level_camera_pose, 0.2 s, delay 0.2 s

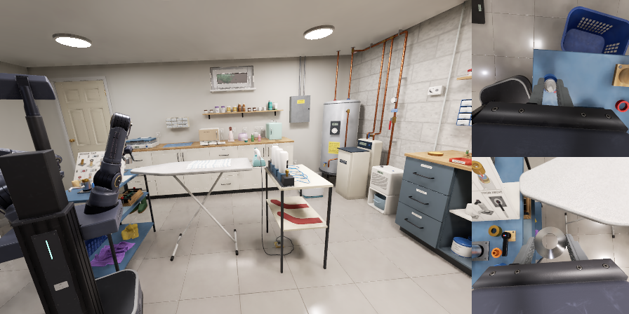R -860 308 1400, -6 86 51, 99 0 11, 57. L -1329 461 1226, -25 97 -1, -4 0 100, 22. Base. Camera 543, -1 23 97, 100 5 0
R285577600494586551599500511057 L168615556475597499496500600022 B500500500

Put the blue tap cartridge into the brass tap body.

R285577600494586551599500511052 L175603565478597513551500586000
